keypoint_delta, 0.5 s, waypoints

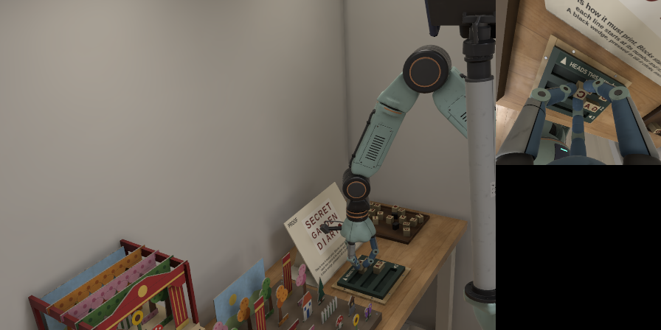R 225 885 1310, 1 100 2, 60 -2 80, 15, tips 0 -12 146, 16 8 147, -15 8 147. Base. Camera 943, -4 39 92, 99 10 0

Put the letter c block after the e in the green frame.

R499513498511499515493499492t500501499i491498497m510499496
